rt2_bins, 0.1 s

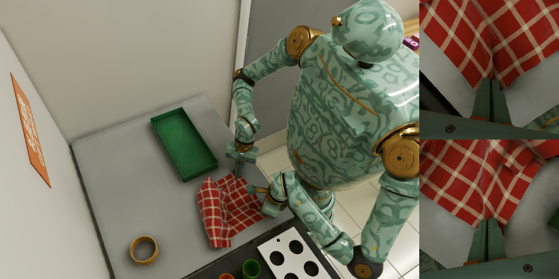R 331 -75 16, 21 28 -94, 81 -59 1, 2. L 308 97 17, 13 -11 -99, -67 -74 0, 2. Base. Camera 661 468 1026, -22 -57 -79, -94 35 1

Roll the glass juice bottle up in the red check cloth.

0 128 128 128 128 128 128 244 132 133 128 128 128 128 181 128 128 128
